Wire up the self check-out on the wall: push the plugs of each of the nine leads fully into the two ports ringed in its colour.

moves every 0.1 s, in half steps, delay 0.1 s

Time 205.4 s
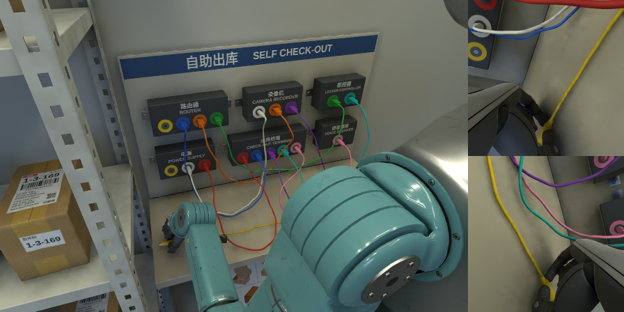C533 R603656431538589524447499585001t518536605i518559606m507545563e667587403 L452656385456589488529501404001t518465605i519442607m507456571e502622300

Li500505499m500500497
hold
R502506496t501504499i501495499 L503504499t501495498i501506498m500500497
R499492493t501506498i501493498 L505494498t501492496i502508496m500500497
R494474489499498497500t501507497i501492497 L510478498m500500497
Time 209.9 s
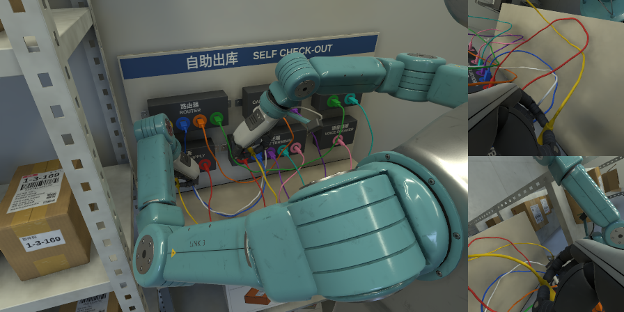C533 R508594400505589546407521470001t518536606i519558608m507545563e595551408 L457626412456585530411464472001t518465606i518443608m507455563e474594329

hold
hold
hold
hold
hold
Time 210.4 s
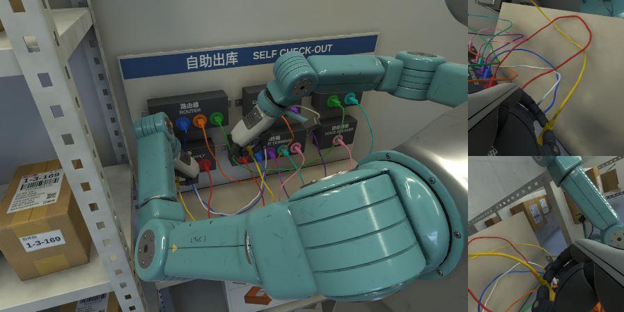C533 R508593400505589546407521470001t518536606i518558608m507545563e595551408 L457626412456584531411464473001t518465606i518443608m507455563e474594330

hold
hold
L497500501499500497500
L491500507504500486500
L483500515507502473500
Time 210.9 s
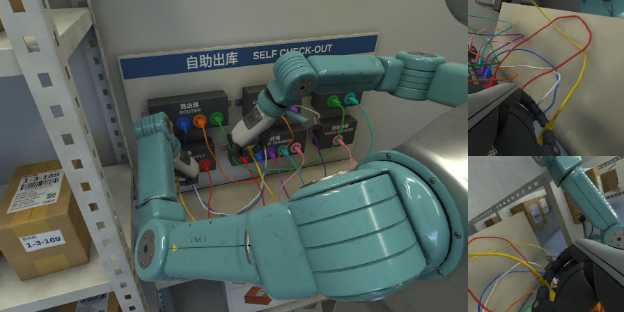C533 R508593400505589546407521470001t518536606i518558608m507545563e595551408 L457626413458585531410465473001t518465606i518443608m507455563e474594330

L480500517510504465500
L481498520510504467500
L488500519507502479500
L494500519
L496500514
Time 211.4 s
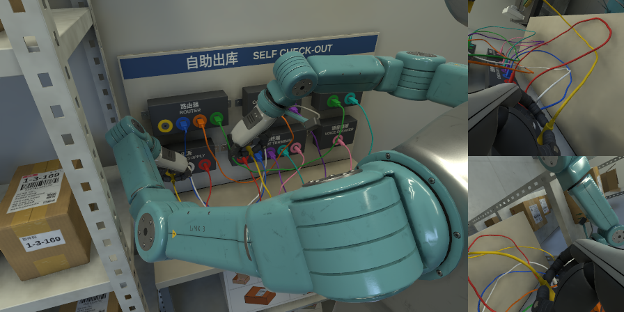C533 R508593400505589546407521470001t518536606i518558608m507545563e595551408 L454626418480590538404490473001t518465606i518443608m507455563e474588337

L496500509
L498500506
L498500506
L498498506
hold
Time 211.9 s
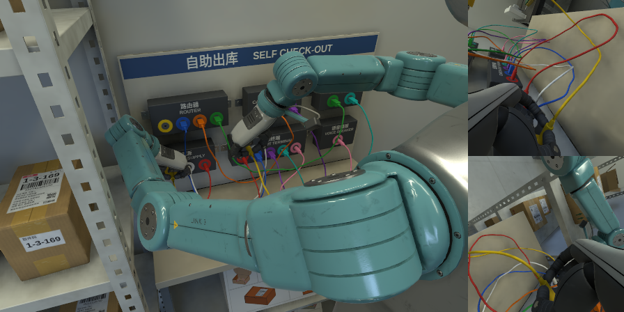C533 R508593400505589546407521470001t518536606i518558608m507545563e595551408 L453626420480590538404490473001t518465606i518443608m507455563e474586339

L500498504t500495498i501505498
L500498506t500494497i501506497
Lt500493497i501507497
Lt500492496i501508496
L498498504t501491495i502509495
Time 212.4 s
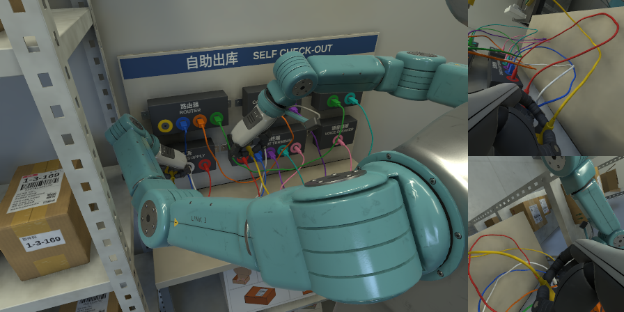C533 R508593400505589546407521470001t518536606i518558608m507545563e595551408 L453626420480590538404490473001t518465606i518443608m507455563e474586339

Lt501490495
Lt500488494i502511494
L498498504t501481489i503517489m500500501
Lt502478486i505520486
L498496506
L497496507m500500499
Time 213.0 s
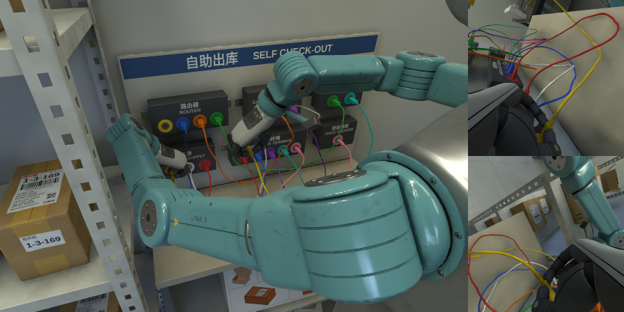C533 R508593400505589546407521470001t518536606i518558608m507545563e595551408 L453626420480590538404490473000t519464606i518443608m507455564e474585340

L495496511
L495496513t502478485
L494496515
L491494516
L493492517
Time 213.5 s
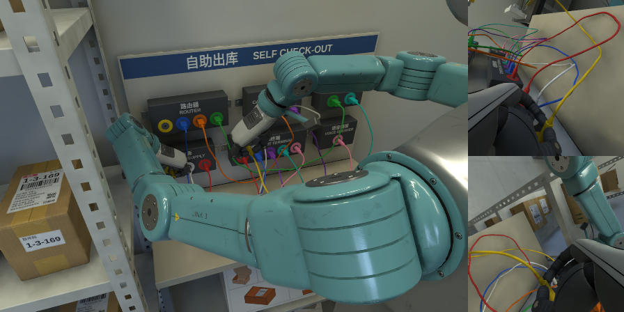C533 R508593400505589546407521470001t518536606i518558608m507545563e595551408 L453626421480591537404490474000t521463605i518443608m507455563e474583342

L492492518
L490492519
L489492517
L490494513
L488494512
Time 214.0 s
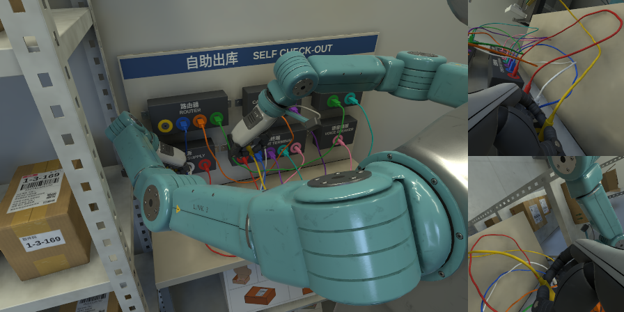C533 R508593400505589546407521470001t518536606i518558608m507545563e595551408 L452626423481591537404490474000t522462605i518442608m507455563e475581344

hold
L490492513
L490492513
hold
L491494511t499481488
L495496507t498487493i503515490m500500503
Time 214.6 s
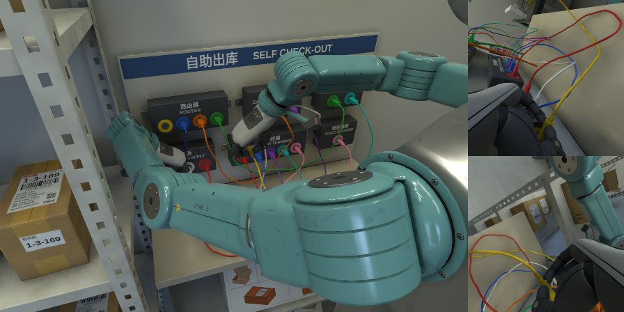C533 R508593400505589546407521470001t518536606i518558608m507545563e595551408 L452626423481591537404490474000t522462605i518442608m507455563e475581344

L497498501t497499499i501503497m500501506
L500500500t496509501i499493499m500499508
Lt496511502i499491500m500500506
Lt496511502i498491500m500500506
Lt499504501i499493501
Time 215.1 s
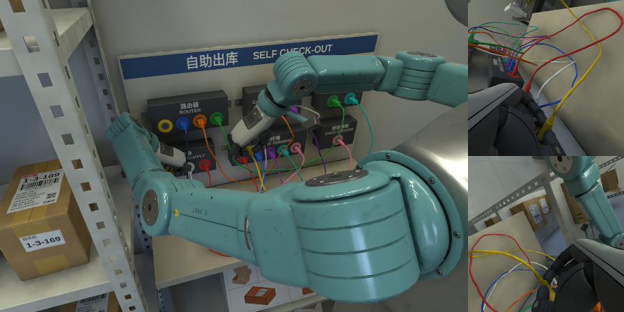C533 R508594400505589546407521470001t518536606i518558608m507545563e595551408 L452626423480590538404490473010t518471606i518437607m507456571e474582343

Li499495501
L503496499i499496501
L509480489
L514466478500498500500
L517466466500492500500
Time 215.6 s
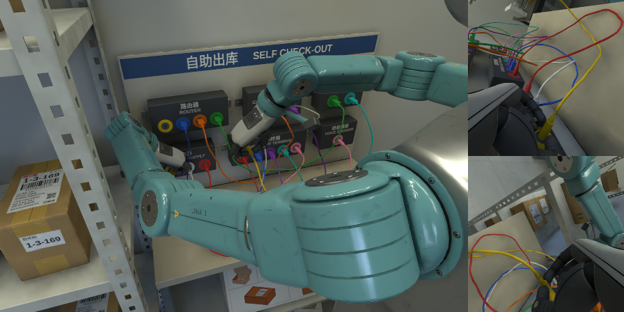C533 R508594400505589546407521470001t518536606i518558608m507545563e595551408 L452623421480590538404490473014t517473607i517432608m507456574e473585339

L514472461502482501500i499500500
L515482465504472502500i500502500
L512488472505466504500i500503500
L510492476505462504500t500499500
L511494479505462504500e514540461
